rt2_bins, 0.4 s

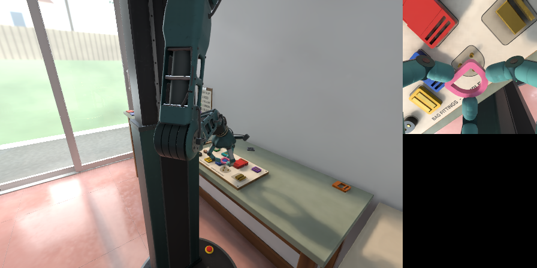R -25 225 57, 0 15 -99, 27 -95 -15, 38, tips 0 -28 136, 24 14 136, -24 14 136. Base. Camera 486 -273 463, -76 54 -36, 58 81 0

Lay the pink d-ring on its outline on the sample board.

0 126 129 108 131 133 128 194 128 128 128 128 128 128 128 128 128 128 128 128
